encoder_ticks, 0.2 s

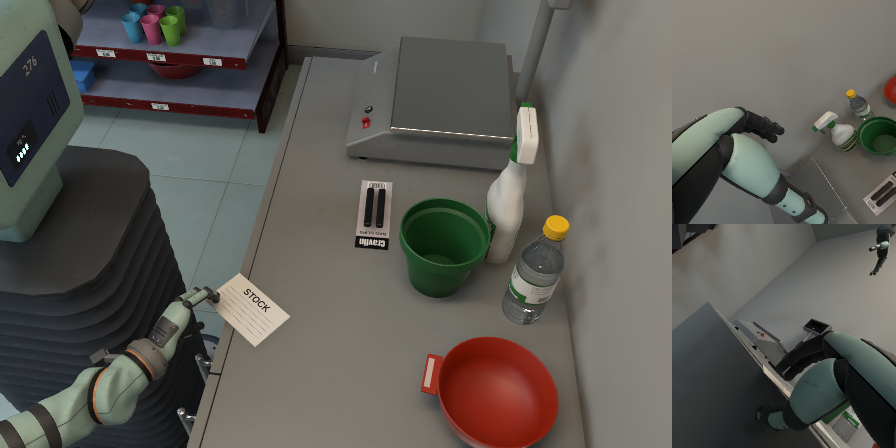R joints 7 57 -53 116 7 19 17, 309 -99 3, 35 65 -68, 31 60 74, 40, tips 12 13 104, 18 66 105, 4 66 105. L joints 131 57 -77 68 135 -116 80, 518 162 567, 0 0 -100, -100 0 0, 81, tips 13 10 103, 18 -89 104, 3 -90 105. Torso joints 297. Camera 594 -580 820, -9 65 -76, 99 14 0
2123,2702,1446,3367,2124,2261,2243,40,12,13,104,18,66,105,4,66,105,3540,2692,1172,2826,3579,726,2960,81,13,10,103,18,-89,104,3,-90,105,297

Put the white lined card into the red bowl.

2144,2677,1437,3361,2130,2232,2252,41,12,13,104,18,66,105,4,66,105,3539,2691,1172,2826,3579,727,2960,81,13,10,103,18,-89,104,3,-90,105,297
